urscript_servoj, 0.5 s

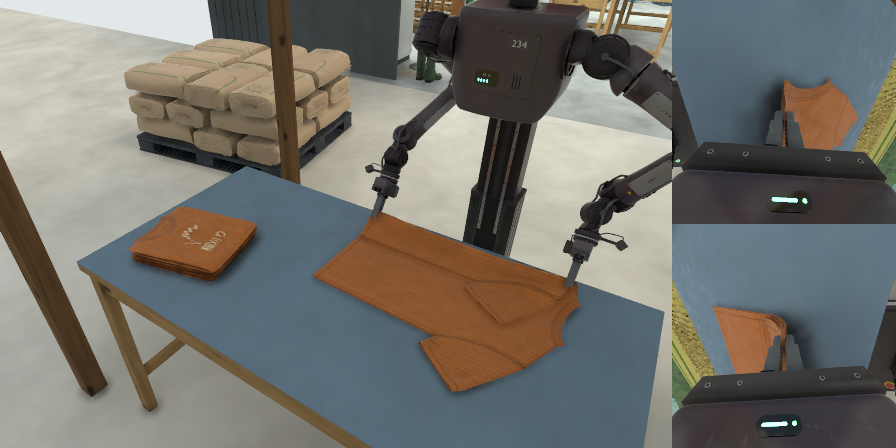R joints -56 -10 28 106 -29 -12 -93, 184 -320 62, 60 0 -80, -80 0 -60, 5. L joints 16 65 -122 103 60 -30 -21, 184 316 62, 59 0 -80, 80 0 59, 4. Torso joints 944. Base. Camera 1375 351 962, -67 -48 -57, -57 82 -1
servoj([-0.9696, -0.1755, 0.4891, 1.8480, -0.5123, -0.2049, -1.6148]) # right
rq_move(243) # right
servoj([0.2816, 1.1387, -2.1297, 1.7956, 1.0415, -0.5288, -0.3715]) # left
rq_move(246) # left
set_torso([0.944])
set_base([0.000, 0.000, 0.0000])

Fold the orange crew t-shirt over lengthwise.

servoj([-0.9687, -0.1736, 0.4896, 1.8437, -0.5116, -0.2051, -1.6144]) # right
rq_move(239) # right
servoj([0.2823, 1.1400, -2.1294, 1.7955, 1.0314, -0.5293, -0.3651]) # left
rq_move(255) # left
set_base([0.000, 0.000, -0.0003])
